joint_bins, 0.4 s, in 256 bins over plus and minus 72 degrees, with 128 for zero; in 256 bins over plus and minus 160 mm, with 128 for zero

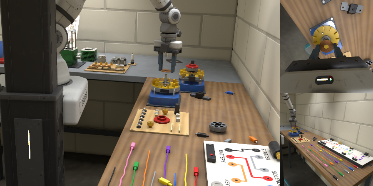R joints 58 32 106 0 42 -30, 336 -439 134, -1 0 -100, -46 -89 0, 45. Torso joints 548. Base. Camera -1195 -299 473, 96 -2 -28, -1 -100 4

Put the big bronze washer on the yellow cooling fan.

128 129 128 128 127 128 87 128 128 128 128
